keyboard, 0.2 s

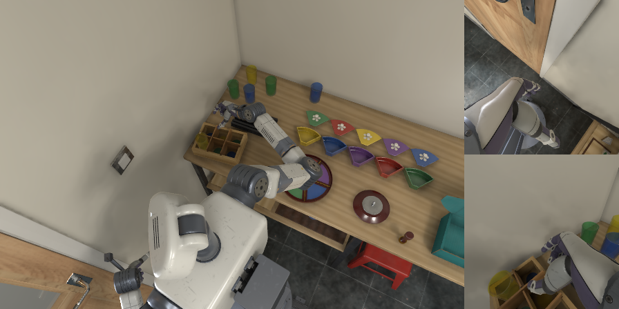R -202 1287 842, -68 71 -19, -26 0 97, 45, tips 15 6 125, 15 87 126, 6 43 74, -10 40 66, -21 39 59. L -484 1334 240, 28 70 66, 66 -64 40, 96, tips 15 12 123, 21 -106 124, 4 -106 125, -13 -107 122, -28 -104 102. Base. Camera 1430, -9 89 45, 99 10 0

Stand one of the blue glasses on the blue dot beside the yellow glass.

R> d32 w32 e4 x1
